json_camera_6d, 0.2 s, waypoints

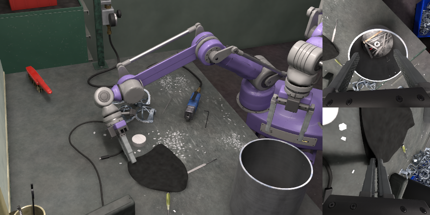R -102 182 1278, 42 91 -1, 47 -23 -85, 4. L 351 69 1045, -3 81 59, 91 27 -32, 80. Camera 940, 3 -81 -59
{"right": {"position": [-0.102, 0.182, 1.278], "rotation": [0.776, -0.351, 0.524, 0.471, -0.231, -0.851], "gripper": 0.004}, "left": {"position": [0.351, 0.069, 1.045], "rotation": [0.422, -0.524, 0.739, 0.906, 0.275, -0.323], "gripper": 0.080}}

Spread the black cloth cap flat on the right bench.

{"right": {"position": [-0.099, 0.171, 1.271], "rotation": [0.762, -0.225, 0.608, 0.549, -0.274, -0.790], "gripper": 0.000}, "left": {"position": [0.351, 0.069, 1.045], "rotation": [0.422, -0.524, 0.739, 0.906, 0.275, -0.323], "gripper": 0.080}}
